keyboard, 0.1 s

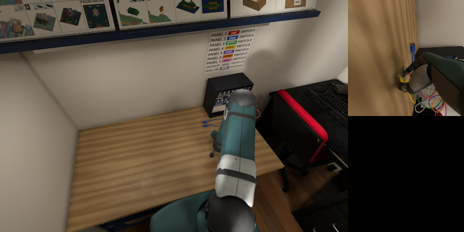R 305 918 598, 56 79 24, -39 0 92, 14, tips 15 27 124, 15 67 126, 6 43 74. Base. Head -15 49. Camera 1737, 0 75 66, 100 0 0

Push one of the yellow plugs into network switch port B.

-
